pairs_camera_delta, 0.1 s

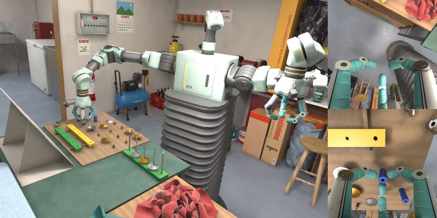R -437 67 1282, -8 93 36, -23 -37 90, 25, tips 0 -20 133, 18 10 132, -18 10 132. L 398 37 794, -7 93 36, -99 -3 -13, 31, tips 0 23 132, 20 -12 133, -20 -12 133. Base. Camera 1410, 8 -93 -36

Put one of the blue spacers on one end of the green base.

R: position x=+0 y=+1 z=+1 grip=-8 thumb thumb_x=+0 thumb_y=+3 thumb_z=+0 index index_x=-4 index_y=-2 index_z=+0 middle middle_x=+4 middle_y=-3 middle_z=+0 | L: position x=+0 y=+0 z=+0 rotation rx=+0.0 ry=+0.0 rz=+0.0 grip=+1 thumb thumb_x=+0 thumb_y=+0 thumb_z=+0 index index_x=+0 index_y=+0 index_z=+0 middle middle_x=+0 middle_y=+0 middle_z=+0 | base forward=+0 left=+0 turn_left=+0.0
